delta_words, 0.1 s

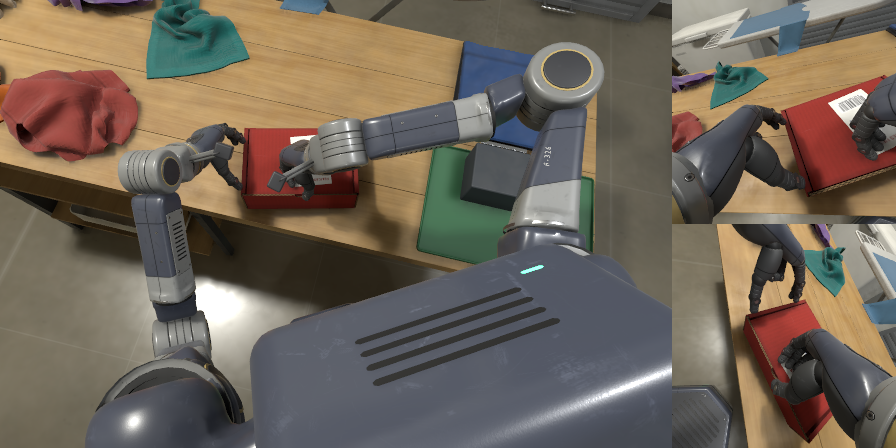R -38 736 328, 3 97 -24, -58 21 78, 26, tips 15 25 124, 21 67 125, 4 65 124, -13 66 121, -27 72 109. L -167 741 385, 38 92 2, 8 -2 -100, 88, tips 15 5 124, 24 -98 125, 6 -98 125, -10 -40 66, -21 -39 60. Base. Camera 1610, 4 95 32, 100 -5 0

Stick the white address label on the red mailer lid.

R right 1 down 4 away 37 tipaway 0 open 4t500500500i500503501m500505502r500504501 L right 3 down 14 near 2 tipnear 1 tipleft 1 close 16t497488502i498510502m500500500r500500499l500500500 B500500500
